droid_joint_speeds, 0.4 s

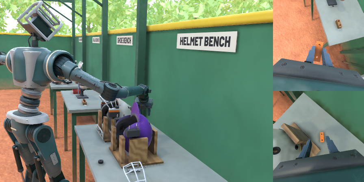R joints 37 60 -37 74 -101 60 -24, 555 -453 170, 45 21 -87, 40 -92 -1, 47. L joints 33 89 -33 113 -121 71 59, 460 499 321, 50 30 -81, 51 -86 -1, 23. Torso joints 479. Base. Camera -899 -1474 640, 79 59 -18, 61 -79 3

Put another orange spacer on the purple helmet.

[0.11, -0.44, -0.11, -0.74, -0.01, -0.18, -0.52, 0.57, 0.00, 0.00, 0.00, 0.00, 0.00, 0.00, 0.00, 0.90, 0.000, 0.000, 0.000, 0.000]
